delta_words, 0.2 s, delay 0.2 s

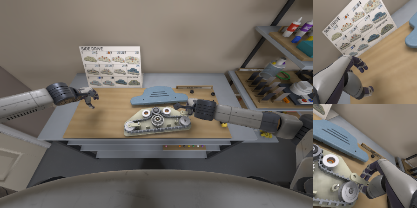R 182 557 340, 0 100 1, 14 -1 99, 15, tips 15 32 124, 23 62 125, 6 63 125, -11 42 56, -22 42 51. L -361 535 395, 0 100 0, 5 0 -100, 49, tips 15 -15 124, 24 -79 126, 7 -79 126, -10 -40 66, -22 -39 60. Base. Head 0 54. Camera 675, 0 81 58, 100 0 0

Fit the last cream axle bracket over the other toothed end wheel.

R left 31 up 11 near 4 ccw 13 close 14t500512497i499494498m499494497r500500500l501499501 L right 0 open 1t500500500i500500500m500500500r500500500l500500500 B500500500 E499500
